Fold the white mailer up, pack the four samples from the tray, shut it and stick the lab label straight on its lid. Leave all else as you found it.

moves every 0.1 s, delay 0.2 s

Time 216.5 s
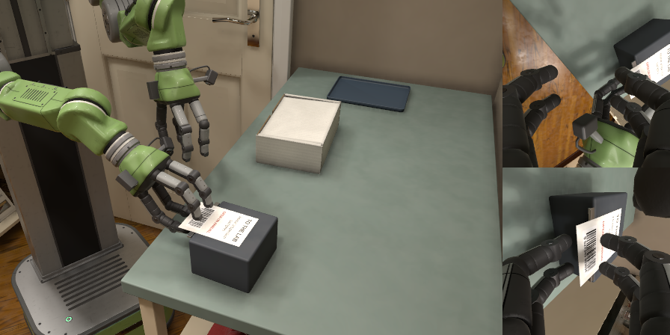C534 R473636406574558464552418475029t518478647i518523647m482522647r482477647e362598472 L467622438514594469553466422061t519538647i518461647m482461647r482538646e426586524

Rt500506500i500495500m500494500r500505500
Rt500506500i500495500m500494500r500505500
Rt500506500i500495500m500494500r500505500
Rt500506500i500495500m500494500r500506500
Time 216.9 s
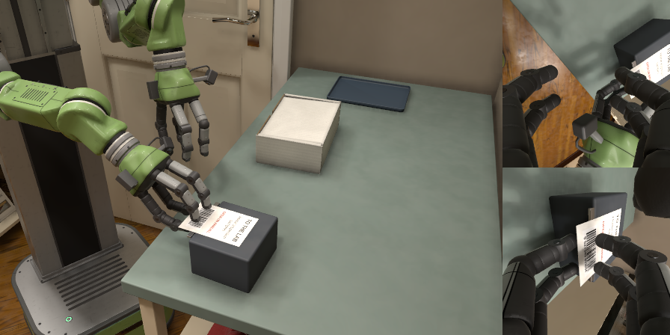C534 R473635407574557464552418475015t518486647i518517647m482515647r482483647e362598472 L467622438514594469553466422061t519538647i518461647m482461647r482538646e426586524

Rt500506500i500495500m500494500r500506500
Rt500505500i500495500m500494500r500506500
Rt500501500i500498500m500499500r500506500
Rt500503498i500496498m500494497r500503498
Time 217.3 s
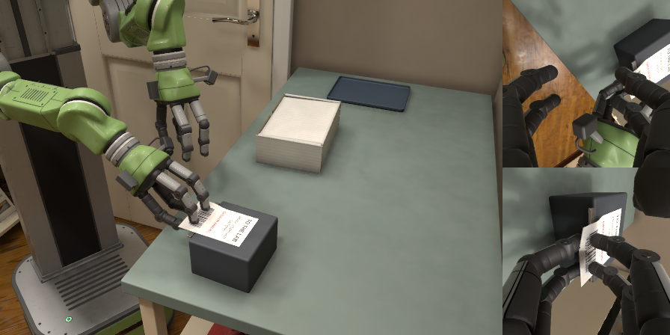C534 R473636406574558464552418475003t518492647i518512647m482509647r482490647e362598472 L467622438514594469553466422061t519538647i518461647m482461647r482538646e426586524

Rt500507496i500492496m500489494r500507496
Rt500508496i500490495m500486493r500509495
Ri500491496m500487494
Rm500488495
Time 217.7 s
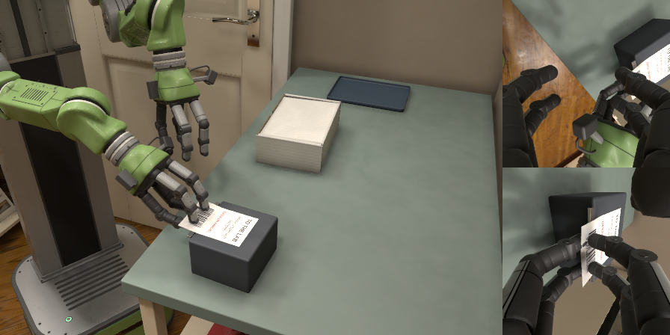C534 R473635406574557464552418475000t518494647i518510646m482509647r482493646e362598472 L467622438514594469553466422061t519538647i518461647m482461647r482538646e426586524

hold
hold
R498497502r500507497 L507499508498493504500t500495500i500505500m500505500r500495500
R498493502 L515499517497484509500
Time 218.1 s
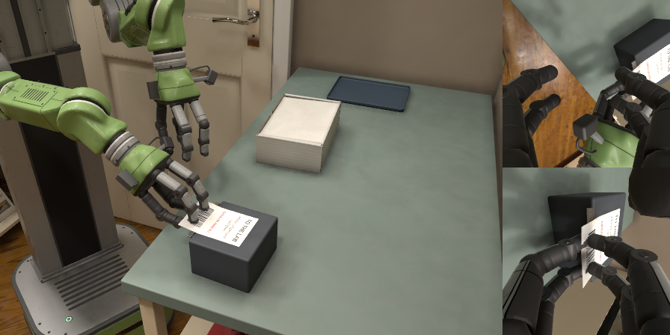C534 R473635406574557464552418475000t518495646i518509646m482508647r482494646e362598472 L467622438514594469553466422061t519538647i518461647m482461647r482538646e426586524

R499486502m500488495 L523498526495476514500t500495500i500505500m500505500r500495500
R500480501 L527498531494472517500t500495500i500505500m500505500r500495500
R503474499 L529498534493470519500t500495500i500505500m500506500r500495500e511500512
R507472497 L530498533493469519500t500495500i500505500m500506500r500495500e512502510
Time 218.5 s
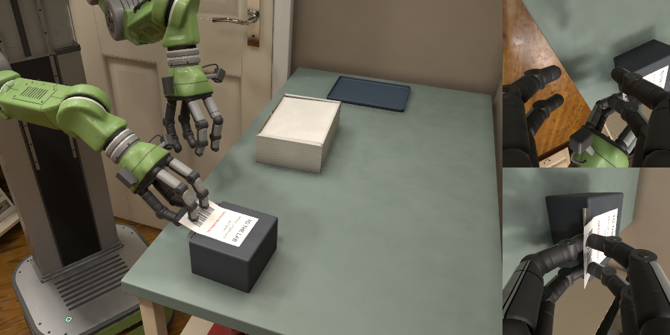C534 R473633406574558464552418475000t518496646i518508646m482508647r482494646e362598472 L473622443509594468570471435052t519534647i518466647m482466647r482534647e428585527

R511474495 L531499532494469519500t500495500i500506500m500506500r500495500e512503509
R512478494 L531499532494469518500t500495500i500506500m500506500r500495500e512500509
R511482495 L530500532494469518500t500495500i500506500m500506500r500495500e512499510
R508483496 L529498533494469518500t500495500i500506500m500506500r500495500e513500510
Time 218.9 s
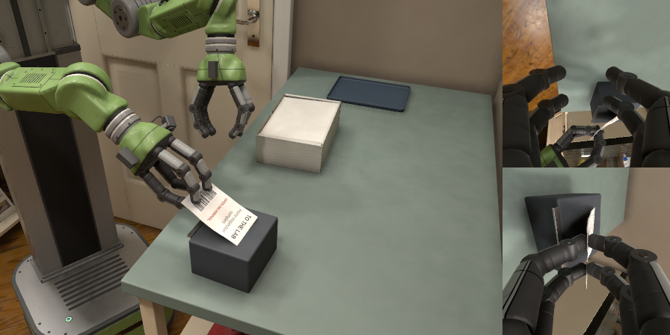C534 R476623405574557464552418475000t518496646i518508646m482506646r482494646e365594470 L486621456499592461596490474040t519528647i518471647m482472647r482528647e432585532

R502481499 L529498533494469519500t500495500i500506500m500506500r500495500e515500509
R499476505 L528498532495470519500t500495500i500506500m500506500r500495500
R506481524 L527498530497470520500t500495500i500506500m500506500r500495500
R516492545500499500500 L525499529499470520500t500495500i500506500m500506500r500495500
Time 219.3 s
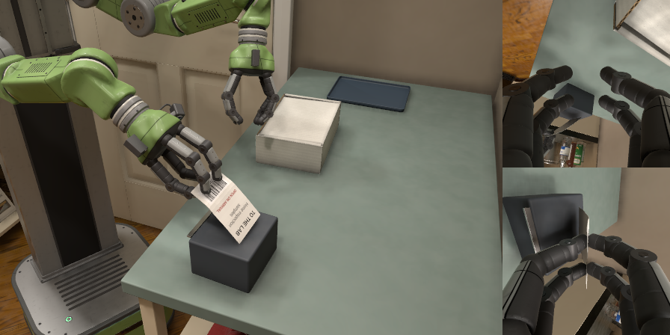C534 R480616403573558464552418475000t518496646i518508646m482506646r482494646e369591468 L499621469494587452597517518027t519521647i518478647m482479647r482523647e437585536

R523498556500498500500 L524499527500471522500t500495500i500506500m500506500r500495500
R525498558500498499500 L523498525502472523500t500495500i500506500m500506500r500495500
R525499558500498500500 L522498523503473524500t500495500i500505500r500495500
R524499557501498500500 L521498522503473524500r500495500
